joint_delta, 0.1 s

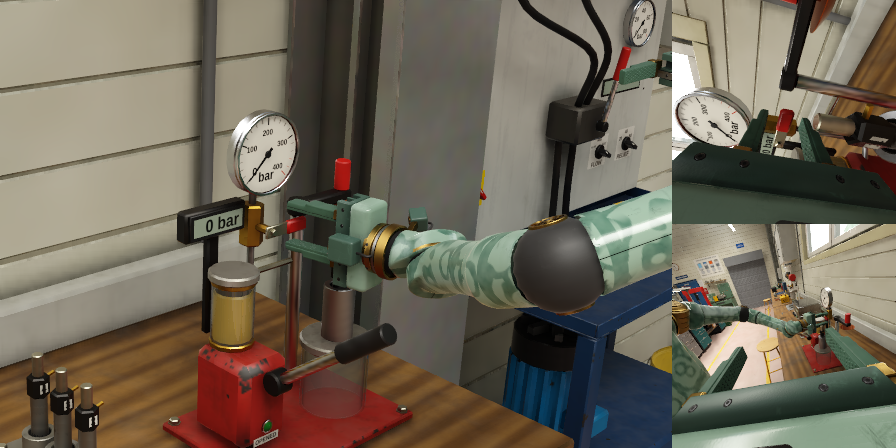R joints 34 31 -17 123 -99 71 -50, 393 -53 1312, 11 99 -7, 99 -11 2, 110. L joints 59 56 -82 88 -23 -54 41, 647 393 1131, 99 16 -2, -2 1 -100, 44. Torso joints 467. Camera -305 1375 1634, 63 -70 -34, -73 -68 6

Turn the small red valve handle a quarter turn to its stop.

R500500501501500500500500 L501500500501501500498464
